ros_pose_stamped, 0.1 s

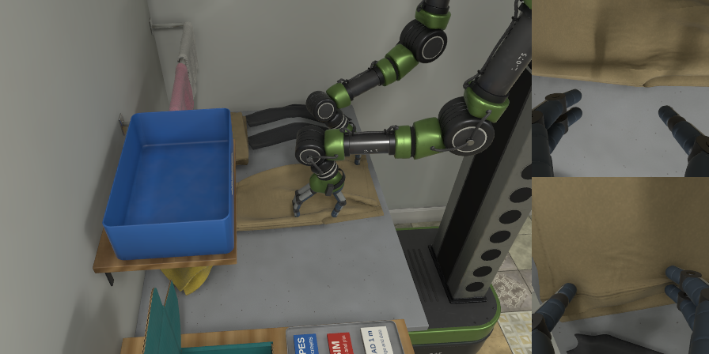R 356 -112 20, 0 0 -100, 100 1 0, 104, tips 0 -61 146, 12 60 147, -12 60 147. L 467 149 78, 21 0 -98, -98 0 -21, 90, tips 0 54 146, 12 -53 147, -12 -53 147. Base. Camera 615 985 1001, -1 -73 -68, -100 5 -3
right_pose: {position: {x: 0.3561, y: -0.1124, z: 0.0200}, orientation: {x: -0.703, y: -0.711, z: -0.002, w: 0.000}}
right_gripper: {position: 0.1040}
right_thumb: {thumb_x: 0.0000, thumb_y: -0.0611, thumb_z: 0.1455}
right_index: {index_x: 0.0115, index_y: 0.0600, index_z: 0.1467}
right_middle: {middle_x: -0.0115, middle_y: 0.0600, middle_z: 0.1467}
left_pose: {position: {x: 0.4666, y: 0.1494, z: 0.0778}, orientation: {x: -0.703, y: 0.704, z: -0.073, w: 0.073}}
left_gripper: {position: 0.0900}
left_thumb: {thumb_x: 0.0000, thumb_y: 0.0543, thumb_z: 0.1459}
left_index: {index_x: 0.0115, index_y: -0.0528, index_z: 0.1469}
left_middle: {middle_x: -0.0115, middle_y: -0.0528, middle_z: 0.1469}
base: {forward: 0.0000, left: 0.0000, turn_left: 0.000}

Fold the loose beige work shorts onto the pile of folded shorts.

right_pose: {position: {x: 0.3556, y: -0.1213, z: 0.0195}, orientation: {x: -0.698, y: -0.716, z: -0.002, w: 0.000}}
right_gripper: {position: 0.1041}
right_thumb: {thumb_x: 0.0000, thumb_y: -0.0608, thumb_z: 0.1455}
left_pose: {position: {x: 0.4666, y: 0.1492, z: 0.0779}, orientation: {x: -0.703, y: 0.704, z: -0.073, w: 0.073}}
left_gripper: {position: 0.0904}
left_thumb: {thumb_x: 0.0000, thumb_y: 0.0546, thumb_z: 0.1458}
left_index: {index_x: 0.0115, index_y: -0.0525, index_z: 0.1468}
left_middle: {middle_x: -0.0115, middle_y: -0.0524, middle_z: 0.1469}
base: {forward: 0.0002, left: 0.0002, turn_left: -0.001}
